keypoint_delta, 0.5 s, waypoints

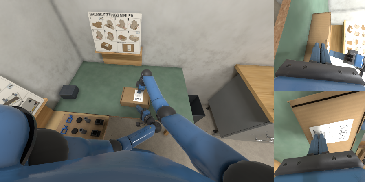R 21 743 519, -21 98 5, -15 2 -99, 6. L 7 779 379, -56 24 79, 5 -94 33, 7. Base. Head 8 55. Camera 835, 0 82 57, 100 0 0

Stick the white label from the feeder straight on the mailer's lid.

R491509442501501500499500491 L499500501501497502501505499 B500500500 E500500
